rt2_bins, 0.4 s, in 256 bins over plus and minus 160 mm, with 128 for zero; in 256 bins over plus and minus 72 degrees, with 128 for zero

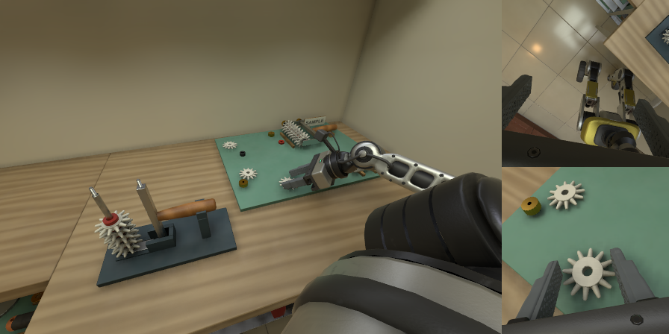R 330 -463 896, 75 24 -62, 29 -96 -1, 53. L 366 233 1301, 0 0 -100, 0 -100 0, 110. Base. Head -46 37. Camera 101 -62 1271, 56 -57 -60, -72 -70 0

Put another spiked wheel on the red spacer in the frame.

0 129 128 126 128 128 128 132 128 128 128 128 128 128 0 128 128 128 128 128
